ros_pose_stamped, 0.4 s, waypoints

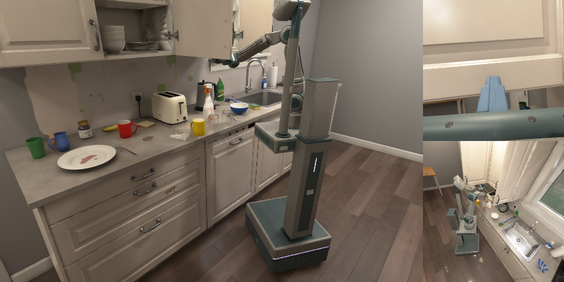R 208 540 1416, -34 89 30, 93 36 0, 0. Base. Camera -1238 863 1508, 89 -22 -40, -24 -97 -1
pose: {position: {x: 0.2077, y: 0.5395, z: 1.4158}, orientation: {x: -0.335, y: -0.487, z: -0.456, w: 0.665}}
gripper: {position: 0.0000}
base: {forward: 0.0000, left: 0.0000, turn_left: 0.000}

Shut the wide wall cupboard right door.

pose: {position: {x: 0.1981, y: 0.5548, z: 1.4150}, orientation: {x: -0.335, y: -0.485, z: -0.458, w: 0.665}}
base: {forward: 0.0000, left: 0.0000, turn_left: -0.001}
